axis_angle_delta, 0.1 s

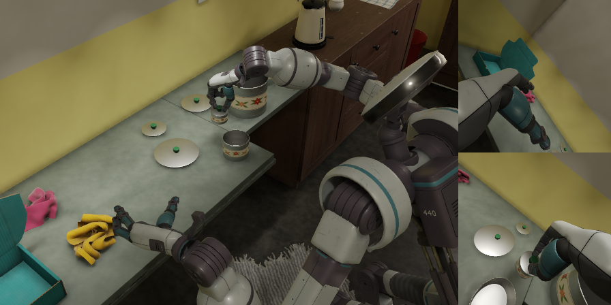R 821 108 174, 6 3 -100, 92 38 7, 6, tips 21 39 152, 24 77 154, 9 56 79. L 412 648 313, 88 -43 -20, -43 -90 6, 119, tips 21 13 152, 30 -130 154, 6 -130 154. Base. Camera -382 1009 1205, 60 -47 -64, -62 -79 0

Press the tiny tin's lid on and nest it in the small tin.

right position: -5.6 -0.1 0.4; rotation: -0.05 0.09 -0.99 7.3; gripper: 0.0; thumb: 0.2 1.5 -0.4; index: 0.2 -1.6 -0.5; middle: 0.0 0.0 0.0
left position: 0.0 0.0 0.0; rotation: 0.42 0.79 0.44 0.1
base: 0.0 0.0 0.0
